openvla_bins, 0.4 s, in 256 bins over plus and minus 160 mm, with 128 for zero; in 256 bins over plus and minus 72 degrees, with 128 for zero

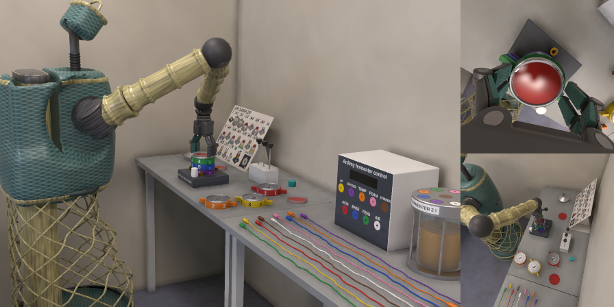R -122 -5 2787, -2 97 23, 72 17 -67, 96. Base. Camera 780, 2 -97 -23

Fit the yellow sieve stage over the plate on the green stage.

128 118 125 128 128 128 218 128 128 128
